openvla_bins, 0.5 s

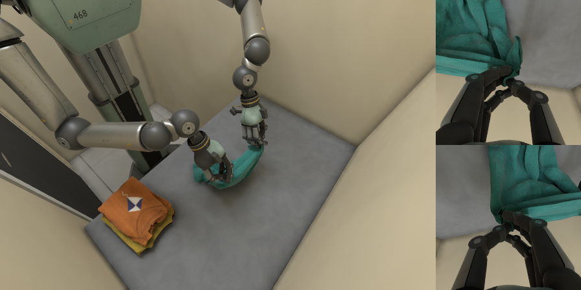R 20 101 672, 45 68 58, 67 -69 29, 0, tips 0 -3 143, 23 -1 144, 0 13 150, -23 -6 144. L 150 -14 749, 29 82 50, 68 -54 49, 0, tips 0 4 144, 23 -5 144, 0 -14 149, -23 4 144. Base. Camera 785, -2 -57 -82

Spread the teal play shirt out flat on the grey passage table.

135 128 118 123 131 125 0 128 128 128 128 128 128 128 128 128 128 128 128 137 127 115 121 132 122 0 128 128 128 128 128 128 128 128 128 128 128 128 128 128 128
